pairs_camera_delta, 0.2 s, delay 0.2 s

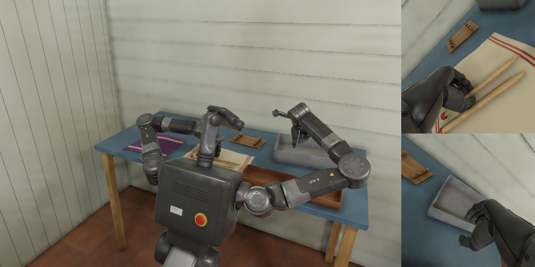R 445 43 1287, 3 88 47, 51 -42 75, 41, tips 15 19 124, 21 75 125, 4 76 125, -12 76 122, -27 78 109. L 73 124 1434, 0 91 42, -56 35 -75, 10, tips 16 -33 124, 21 -58 125, 4 -57 125, -13 -54 121, -28 -53 109. Base. Camera 1570, 0 -91 -42

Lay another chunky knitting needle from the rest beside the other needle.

R: position x=+0 y=+0 z=-1 grip=+1 thumb thumb_x=+0 thumb_y=+0 thumb_z=+0 index index_x=+0 index_y=+0 index_z=+0 middle middle_x=+0 middle_y=+0 middle_z=+0 ring ring_x=+0 ring_y=+0 ring_z=+0 little little_x=+0 little_y=+0 little_z=+0 | L: position x=+0 y=+1 z=+0 rotation rx=+0.0 ry=+0.0 rz=+0.0 grip=+8 thumb thumb_x=+0 thumb_y=+4 thumb_z=+0 index index_x=+0 index_y=-5 index_z=+0 middle middle_x=+0 middle_y=-5 middle_z=+0 ring ring_x=+0 ring_y=-6 ring_z=+0 little little_x=+0 little_y=-6 little_z=+0 | base forward=+0 left=+0 turn_left=+0.0
